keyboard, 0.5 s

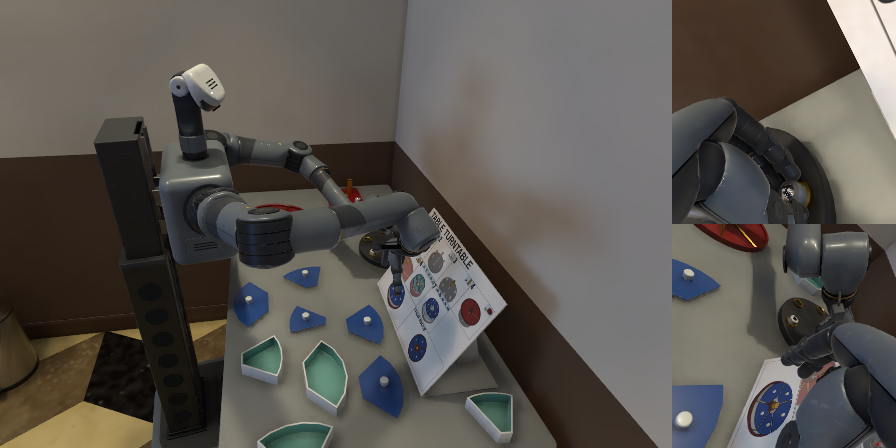R 158 661 873, 0 100 -1, -9 1 100, 96, tips 17 -13 122, 29 106 123, 6 107 125, -18 107 121. L 228 799 1164, 2 100 1, -90 3 -45, 16, tips 17 -27 124, 25 -60 126, 6 -60 125, -14 -43 56. Base. Camera 841, 1 51 86, 100 -2 0

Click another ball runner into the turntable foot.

L> a5 r64 w16 q1 z24 thumb 0 14 -1 index 1 -16 -1 middle 0 -16 -1 ring 0 1 5
